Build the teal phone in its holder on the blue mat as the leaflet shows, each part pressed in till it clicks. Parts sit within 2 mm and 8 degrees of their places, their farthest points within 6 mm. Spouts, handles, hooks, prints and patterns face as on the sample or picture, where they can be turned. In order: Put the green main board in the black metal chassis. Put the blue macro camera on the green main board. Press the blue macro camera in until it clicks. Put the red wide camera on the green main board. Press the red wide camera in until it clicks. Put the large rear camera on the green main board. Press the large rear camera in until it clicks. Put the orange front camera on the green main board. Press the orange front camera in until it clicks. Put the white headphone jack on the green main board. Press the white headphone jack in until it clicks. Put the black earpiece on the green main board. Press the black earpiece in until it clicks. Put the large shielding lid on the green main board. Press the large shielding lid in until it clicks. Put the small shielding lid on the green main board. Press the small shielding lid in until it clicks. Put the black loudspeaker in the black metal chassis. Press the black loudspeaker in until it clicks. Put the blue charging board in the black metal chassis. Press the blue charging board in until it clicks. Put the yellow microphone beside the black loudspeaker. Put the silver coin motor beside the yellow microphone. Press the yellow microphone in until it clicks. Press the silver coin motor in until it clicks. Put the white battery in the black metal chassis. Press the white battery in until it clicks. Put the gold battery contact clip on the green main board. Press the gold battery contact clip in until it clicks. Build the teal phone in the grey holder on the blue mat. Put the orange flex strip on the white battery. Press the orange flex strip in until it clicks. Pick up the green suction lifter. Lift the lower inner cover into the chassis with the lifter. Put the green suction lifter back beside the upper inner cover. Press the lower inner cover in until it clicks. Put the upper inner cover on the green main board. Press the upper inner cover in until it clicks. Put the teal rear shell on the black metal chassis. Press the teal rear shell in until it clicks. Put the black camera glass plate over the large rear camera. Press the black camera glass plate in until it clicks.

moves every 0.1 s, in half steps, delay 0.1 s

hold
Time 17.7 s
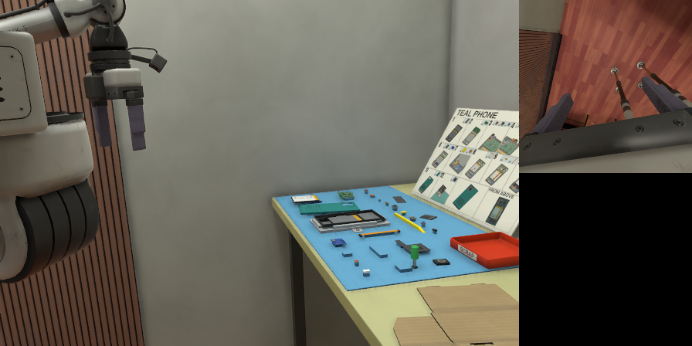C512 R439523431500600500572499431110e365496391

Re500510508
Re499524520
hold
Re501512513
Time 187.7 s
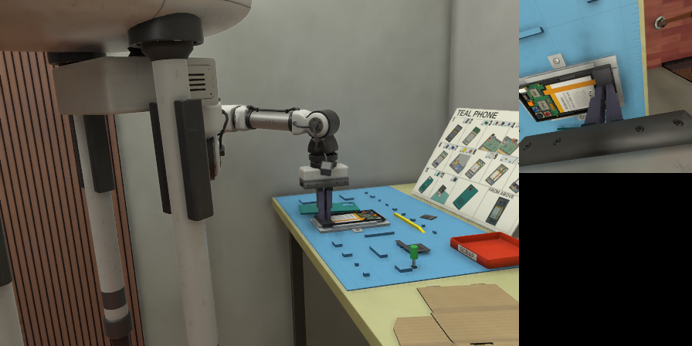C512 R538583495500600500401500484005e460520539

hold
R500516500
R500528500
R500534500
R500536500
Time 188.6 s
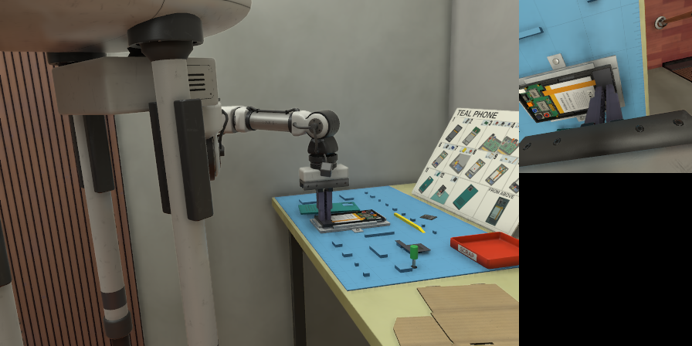C512 R538583495500600500401500484005e459520539

hold
hold
R500496500
R503488497500500500540
R515484483500500500540
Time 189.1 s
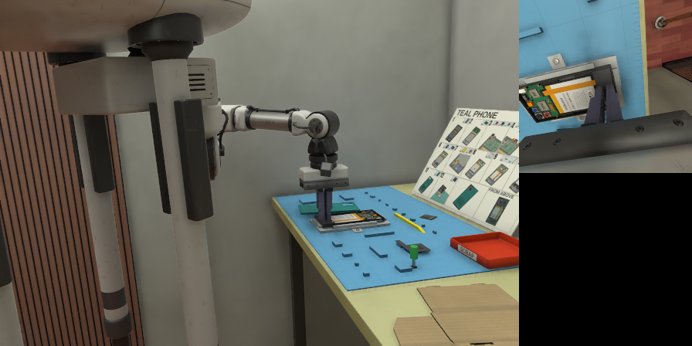C512 R538583495499600500401499484005e460519539

R531484467500500500540
R552486443500500500540
R569488424500500500536e615484492
R577492414e628482483
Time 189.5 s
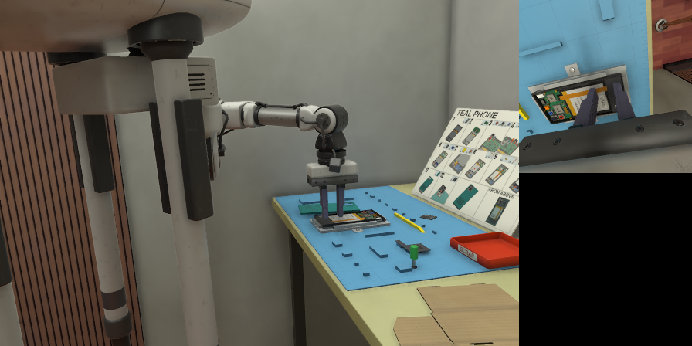C512 R543580488499600500401499484033e469518539

R578496412e629486473
R578500412e624494465
R578502412e620500458
R580506413e616504451
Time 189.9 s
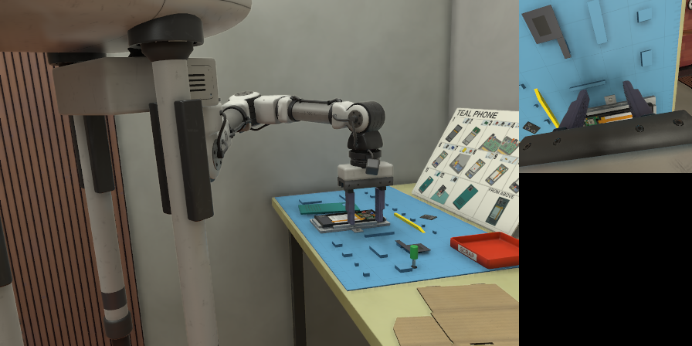C512 R561579468499600500401499484055e502515531

R577510416e604506448
R561508431e580504454
R543504451e554502464
R523500475
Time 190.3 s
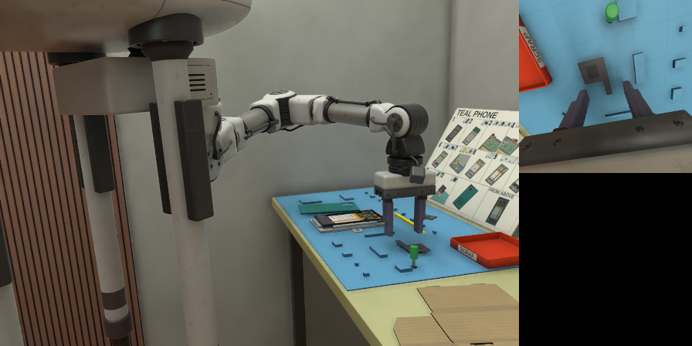C512 R574580454499600500401499484055e517516523

hold
hold
hold
R500500502500500498500
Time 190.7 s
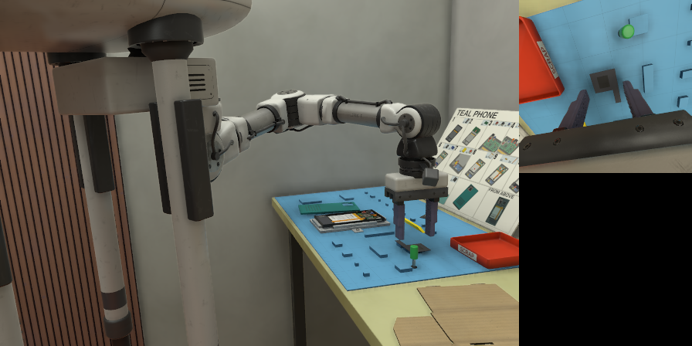C512 R577580451499600500401499484055e521516520

R500502500
R500512500
R500524500
R500528500
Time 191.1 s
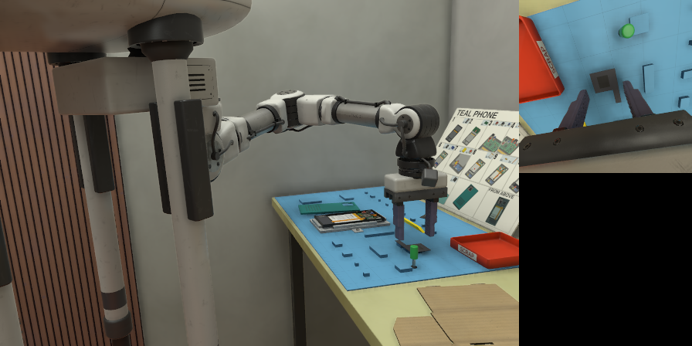C512 R577582451500600500401500484055e521517521

R500522500
R500514500
R500510500
hold
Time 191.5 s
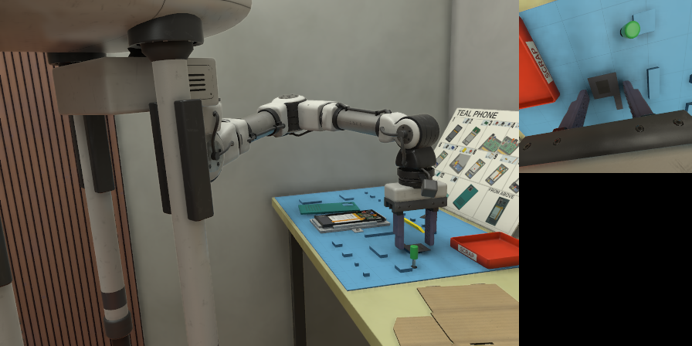C512 R577586451500600500401500484055e521519521

hold
hold
R500500500500500500484
hold
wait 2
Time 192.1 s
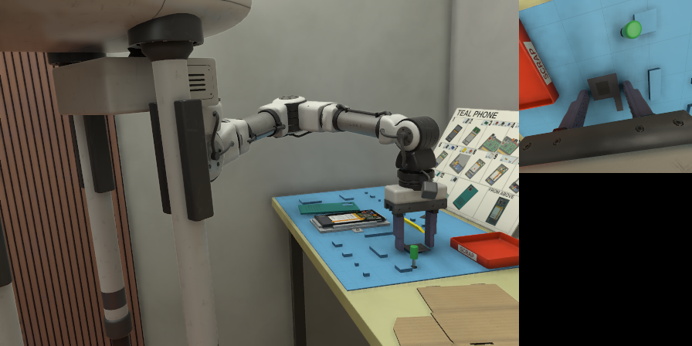C512 R577587451500600500401500484055e521519521

hold
hold
R500500500500500500496
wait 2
R500482500
R499464504
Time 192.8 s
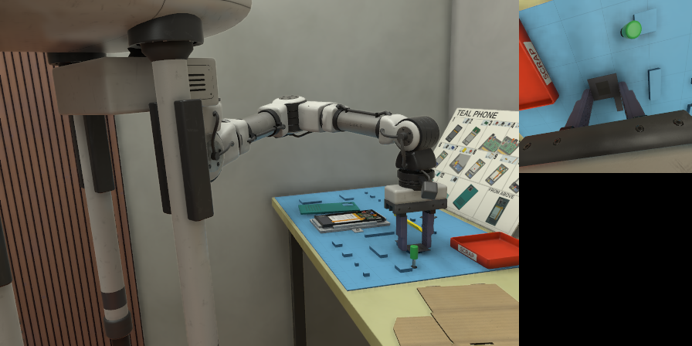C512 R577586451500600500401500484042e521519521

R497464522
R491478545e463486524
R482488578e439490538
R477490601e420496546
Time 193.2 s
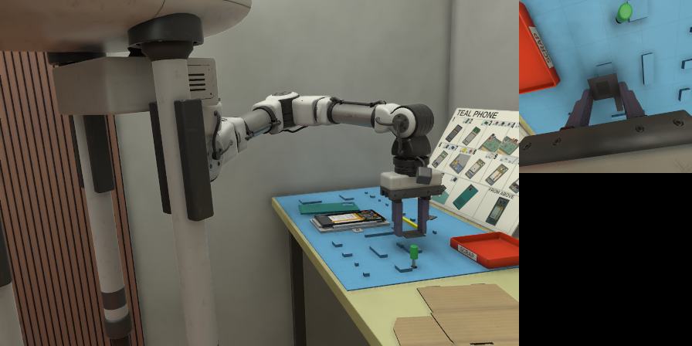C512 R575580459500600500401500484042e514516525

R474494613e410502547
R473498615e412502540
R475504615e413508536
R476508613e421510527
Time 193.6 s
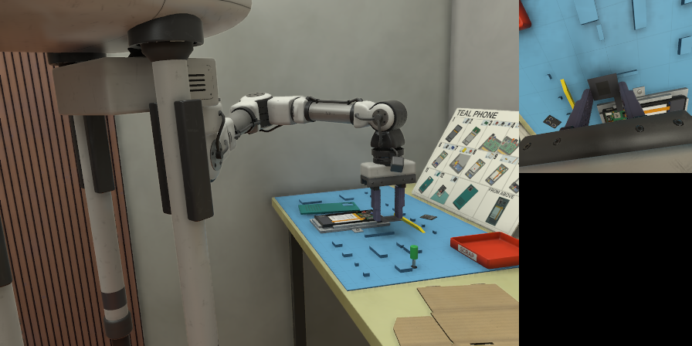C512 R570579483500600500401500484042e496517534

R479512592e437510519
R484514564e460508511
R494508533
R499504512
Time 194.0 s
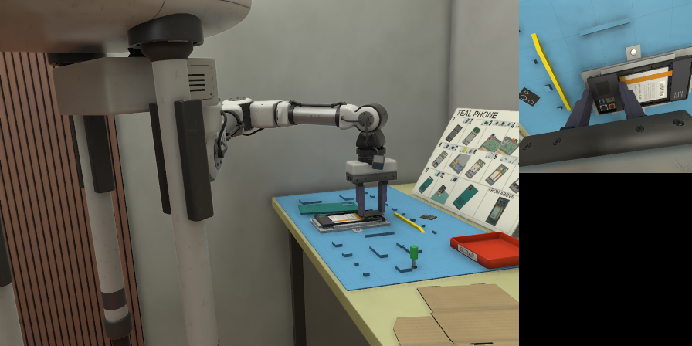C512 R566582497500600500401500484042e487519537

hold
hold
R500504498
R500508498500500498500
R500510500
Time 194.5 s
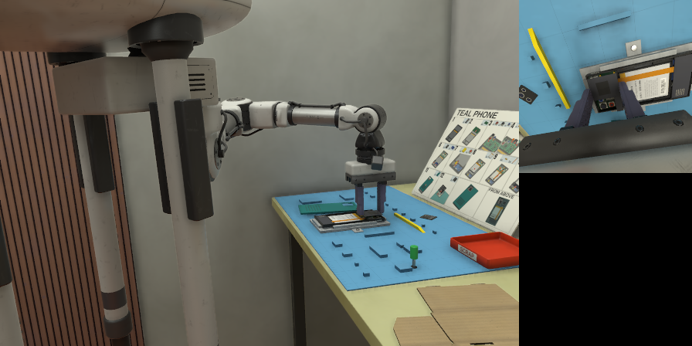C512 R567582497500600500401500484042e486519537

R500506500500500498510
R500504500500500500507
hold
hold
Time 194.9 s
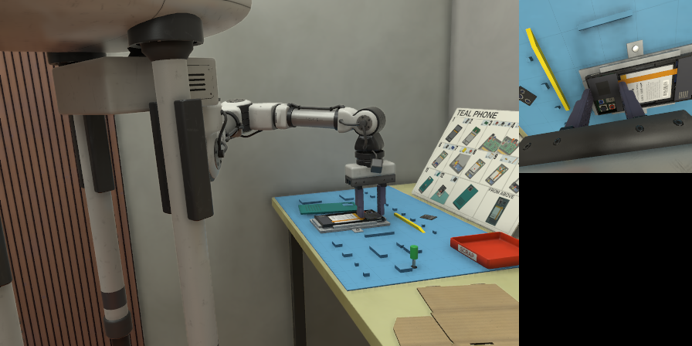C512 R567583497501600500401501484042e485520537

hold
hold
R500498500
R500496500
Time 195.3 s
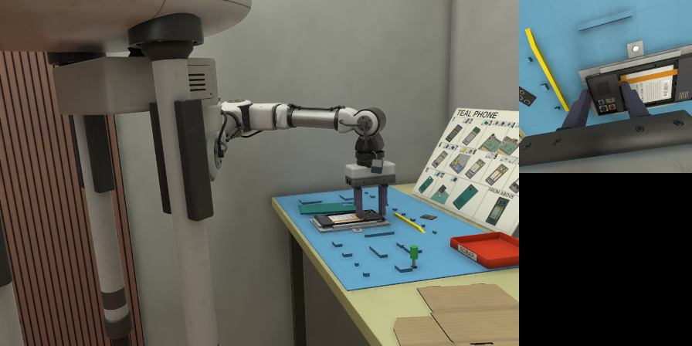C512 R567584497501600500401501484049e486520537

R500494500
R498494500
R498496500500500500460
R498498500500500500460
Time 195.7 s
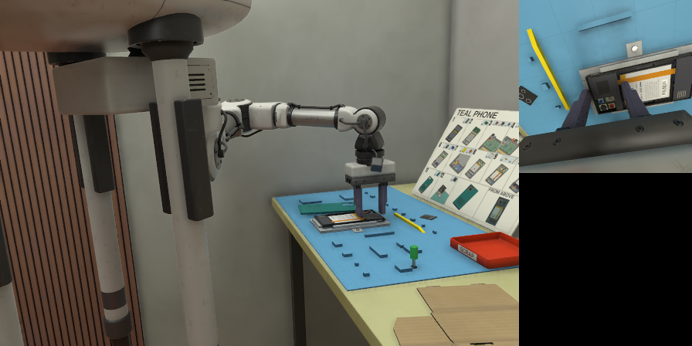C512 R566583497501600500401501484049e486519537

R498500500500500500460
R498500500500500502467
R498500500
hold
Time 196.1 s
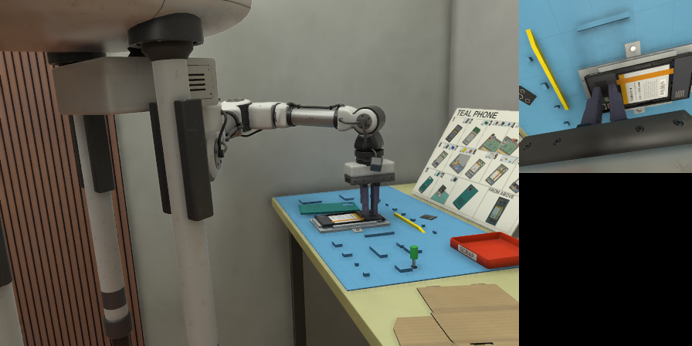C512 R566582497500600500401500484008e485519537

hold
R500504500
R500508500
hold
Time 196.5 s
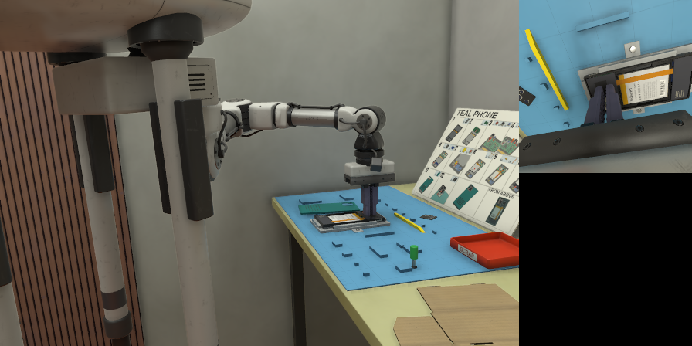C512 R566583497500600500401500484005e486520537

hold
R500516500
R500528500
R500534500
R500536500
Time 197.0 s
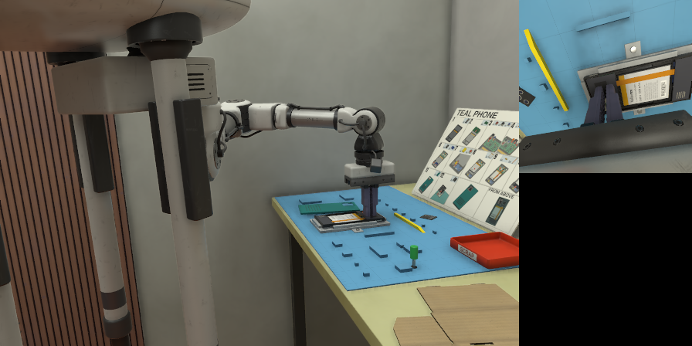C512 R566583497501600501401501484005e486520537

R498520500e500502500
R498506500
R498504500
hold
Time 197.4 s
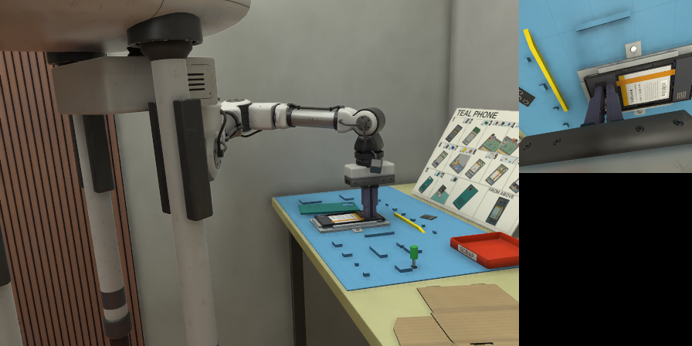C512 R566583497500600500401500484005e485520537

hold
R500496500
R498488501500498502540
R493484511500484500540
R483486525500468500540
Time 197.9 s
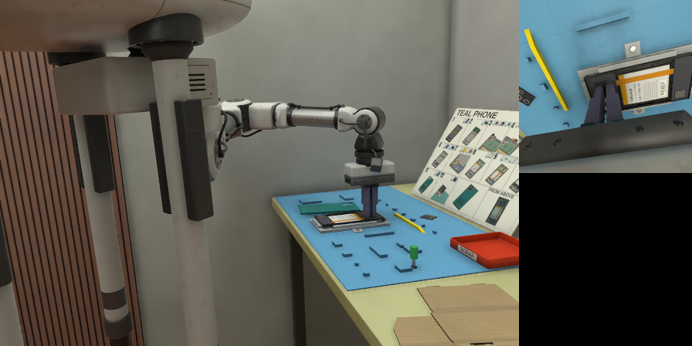C512 R566582497500600500401500483005e485519537

R473490543500446500540e455484505
R464492555500430500540e443486506
R458494560500422500540e437486505
R458496560500420500540e437488503
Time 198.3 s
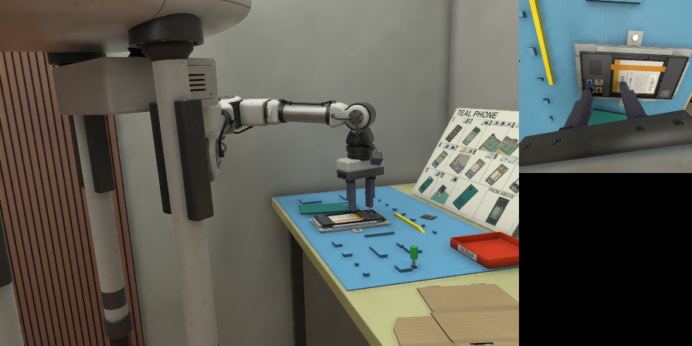C512 R561580505500600500413500451045e477517538

R458500562500420500540e440486499
R460502562500420500531e445492498
R458504562500420500500e447494497
R460506560500422500500e450494496
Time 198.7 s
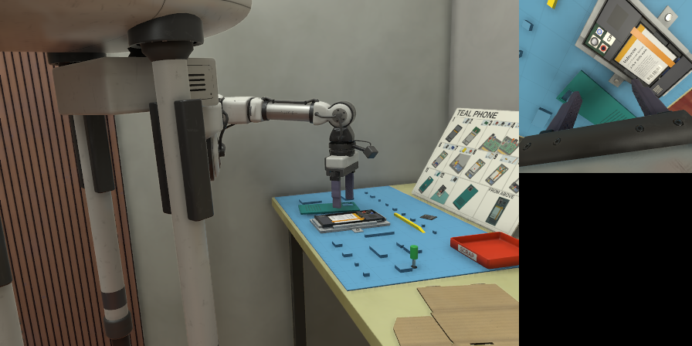C512 R552580517500600500453500412087e465515538

R467504549500436500500e458494496
R477500533500454500500e474492496
R487498517500476500500e488494497
hold
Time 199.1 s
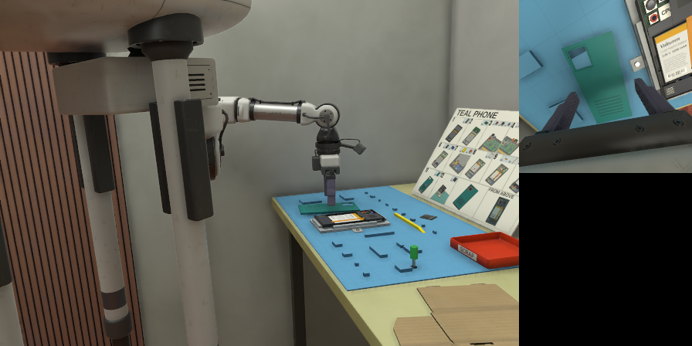C512 R545580527500600500497500400089e456513537

hold
hold
R500514500
R500526500
R500530500
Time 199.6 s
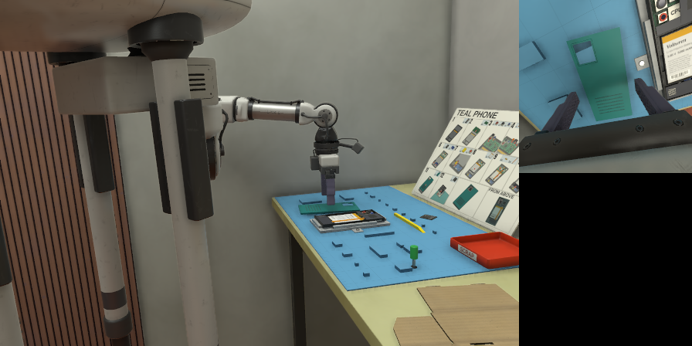C512 R545581528500600500500500400089e456514537

R500524500
R500516500
R500508500
R500504502
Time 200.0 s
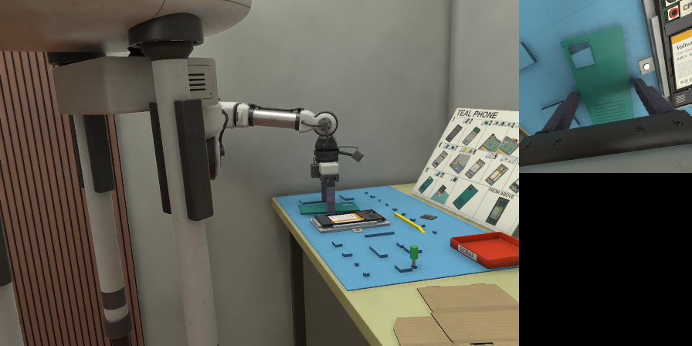C512 R545586528500600500500500400089e456516538

hold
R500500500500498500484
R500500500
R500500500500500500500
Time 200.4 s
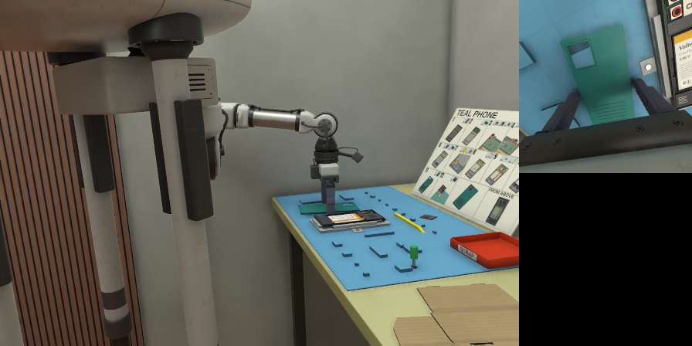C512 R545587528500600500500500400089e456517538

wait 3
R500500500500500500496
hold
hold
R500482500
R501466496
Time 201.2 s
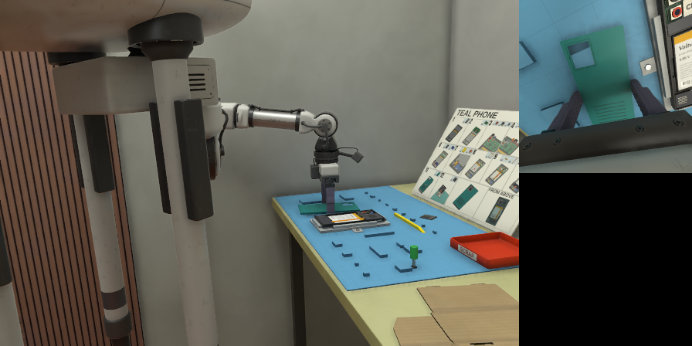C512 R545587528500600500500500400077e456517538

R505466481500498500500
R510478459500494500500e515478498
R519488433500490500500e529478499
R525492409500486500500e548482500
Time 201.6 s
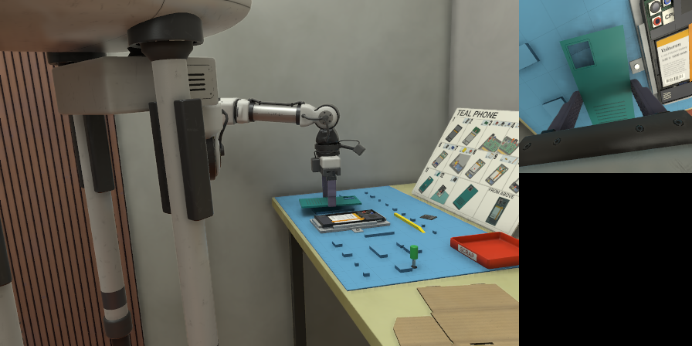C512 R546581524500600500502500400077e457514537

R526500397500484500500e558488500
R525504399500486500500e560488499
R521506419498488500500
R515504442498492500500
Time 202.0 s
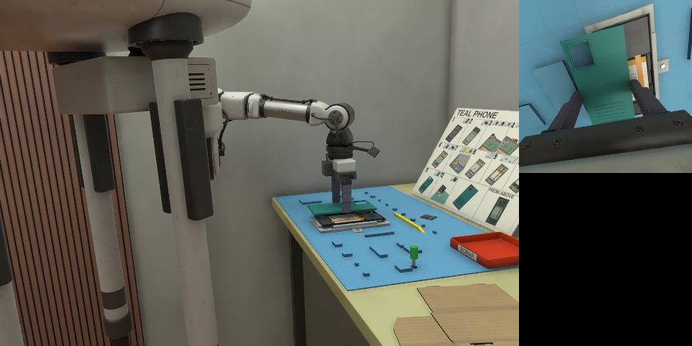C512 R551580503500600501513501401077e470510537

R508502469
R503502488500498500500
hold
hold
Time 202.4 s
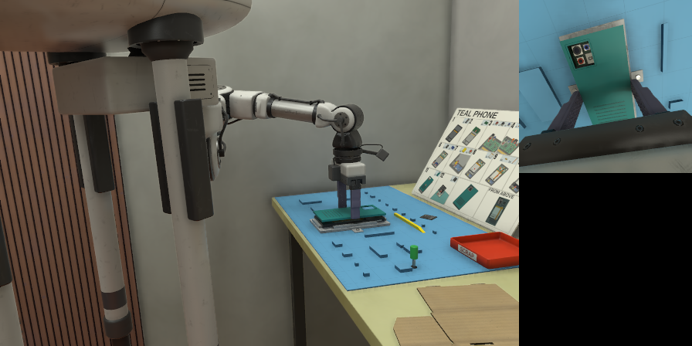C512 R553581497500600500516500401077e473510537

R500502502
R500506502500498500500
R500510500
R500512500
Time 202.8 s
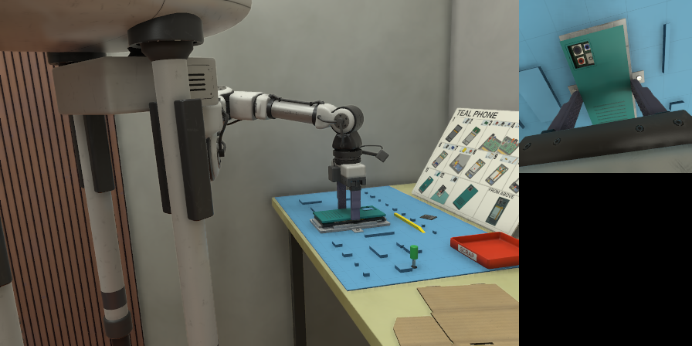C512 R553582497500600500517500402077e473510537

R500508500
R500506500
R500502500
hold
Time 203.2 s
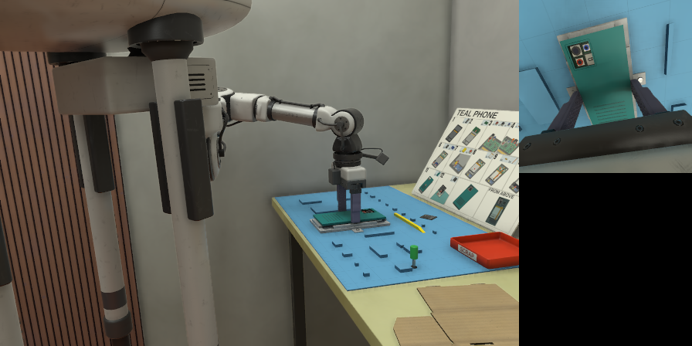C512 R553583497500600500517500402077e473511537

hold
R500502500500500500510
R500502500500500498506
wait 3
R500500500
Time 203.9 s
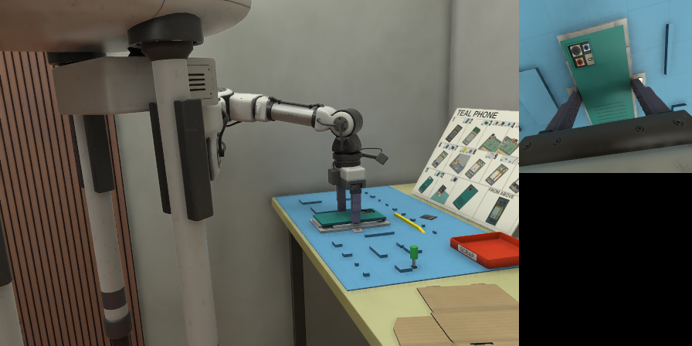C512 R553583497501600500517500402083e473511537

R500496500
R500492500
R500490500
hold
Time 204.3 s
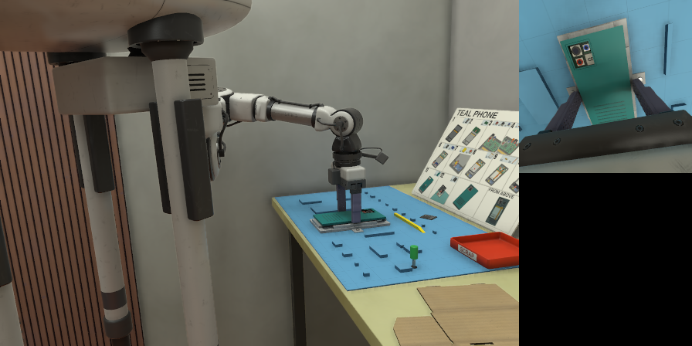C512 R553583497501600500517500402083e473511537

R500496500500500502472
hold
hold
hold
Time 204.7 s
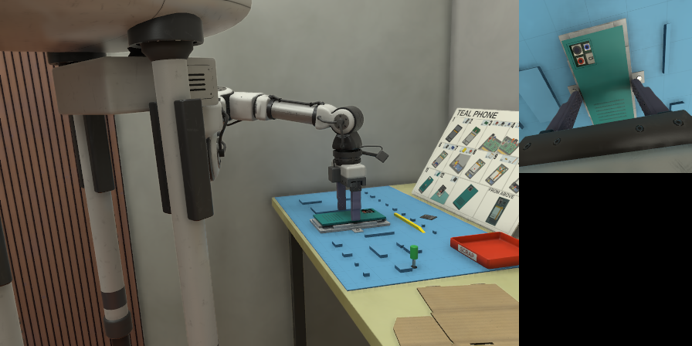C512 R553582497500600500517500402066e473511537

R500502500500502500500
R500506500
R500508500
hold
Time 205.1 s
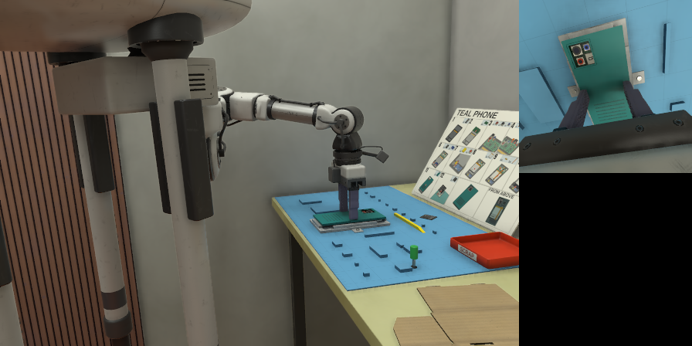C512 R553583497500600500517500401055e473511537

hold
R500516500
R500528500e504506501
R500534500
R500534500
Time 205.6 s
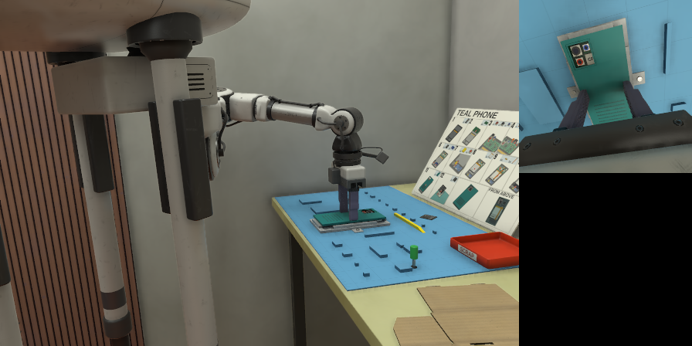C512 R553583497501600500517500401055e473511537

R500520500
R500506500
R500502500
hold
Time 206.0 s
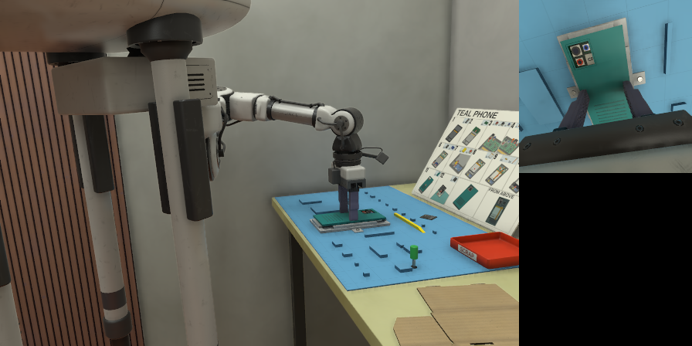C512 R553583497500600500516500401055e473511537

hold
R500494500
R504484501500502500484
R524480502500512500500
R551482503500526500500
